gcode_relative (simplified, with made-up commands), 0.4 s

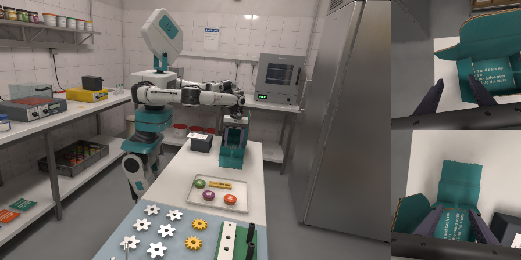R 548 -142 72, 2 0 -100, -100 -2 -2, 68. L 542 76 128, 31 3 -95, 2 -100 -2, 65. Base. Camera 534 -1377 566, -15 93 -33, 98 19 7

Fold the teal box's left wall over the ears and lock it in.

T1 G91 G1 X0.0 Y0.0 Z0.0 A0.0 B0.0 C0.0 S69.5
T2 G91 G1 X-0.2 Y-14.6 Z-35.1 A-1.6 B0.0 C-0.3 S65.4
